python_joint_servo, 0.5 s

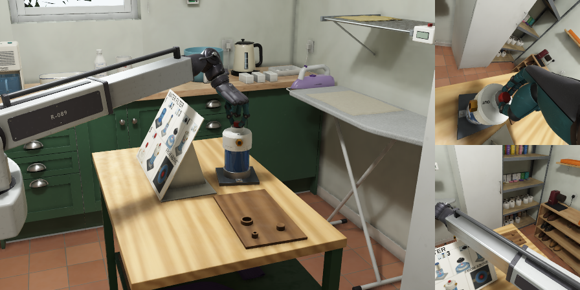R joints -18 96 297 -36 -88 77, 851 156 211, 0 0 -100, 50 -87 0, 23, tips 14 28 122, 24 66 123, 6 66 122, -8 28 67, -17 30 58. Torso joints 677. Base. Camera 113 -1201 690, 41 84 -34, 90 -44 0
arm.servo_j([-0.320, 1.680, 0.297, -0.629, -1.538, 1.341])
arm.gripper.move(0.023)
arm.move_thumb(0.014, 0.028, 0.122)
arm.move_index(0.024, 0.066, 0.123)
arm.move_middle(0.006, 0.066, 0.122)
arm.move_ring(-0.008, 0.028, 0.067)
arm.move_little(-0.017, 0.030, 0.058)
torso.move(0.677)
base.move(0.000, 0.000, 0.000)

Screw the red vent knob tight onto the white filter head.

arm.servo_j([-0.181, 1.692, 0.230, -0.042, -1.056, 0.073])
arm.gripper.move(0.029)
arm.move_thumb(0.014, 0.025, 0.122)
arm.move_index(0.024, 0.070, 0.123)
arm.move_middle(0.006, 0.069, 0.122)
arm.move_ring(-0.008, 0.029, 0.073)
arm.move_little(-0.017, 0.031, 0.063)
